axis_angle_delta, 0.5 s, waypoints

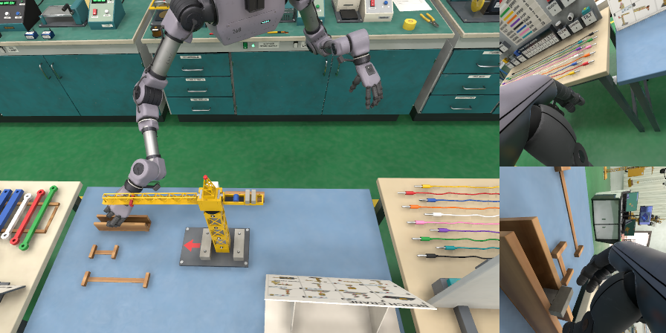R 328 -732 812, -37 -63 -68, 86 -51 0, 50, tips 15 14 124, 23 79 125, 5 79 125, -11 40 66, -27 38 60. L 396 330 969, 0 0 -100, -100 0 0, 96, tips 15 12 123, 26 -105 124, 5 -106 125, -16 -106 122, -40 -102 103. Base. Camera 1079 -516 1802, -56 26 -79, 47 88 -4

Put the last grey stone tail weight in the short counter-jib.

right position: 0.1 0.1 -2.2; rotation: -0.39 -0.47 0.80 0.1; gripper: 3.0; thumb: 0.0 0.8 0.0; index: 0.0 -0.9 0.0; middle: 0.0 -1.0 0.0; ring: 0.0 0.0 0.0; little: 0.0 0.0 0.0
left position: 0.0 0.0 0.0; rotation: -0.97 0.18 -0.15 0.1; thumb: 0.0 0.0 0.0; middle: 0.0 0.0 0.0
